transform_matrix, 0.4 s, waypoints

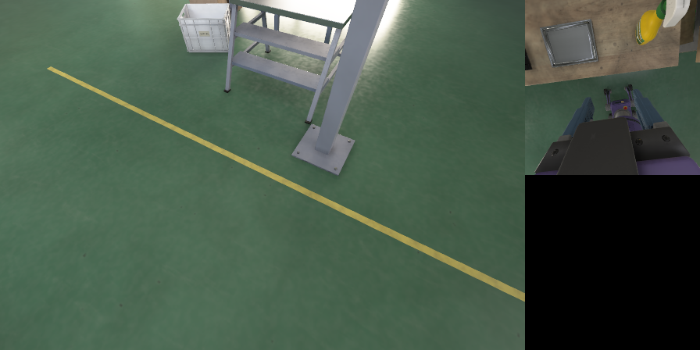R 538 -3 1165, 17 0 -99, 0 -100 0, 72. Base. Camera -1651 2720 1442, -27 46 -85, 88 47 -3
matrix: 0.986 -0.001 0.169 0.538 -0.001 -1.000 0.000 -0.003 0.169 0.000 -0.986 1.165; gripper: 0.072
base: 0.000 0.000 0.000

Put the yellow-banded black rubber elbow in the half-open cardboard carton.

matrix: 0.985 -0.002 0.170 0.538 -0.002 -1.000 0.001 -0.002 0.170 -0.001 -0.985 1.165
base: -0.044 0.098 0.049
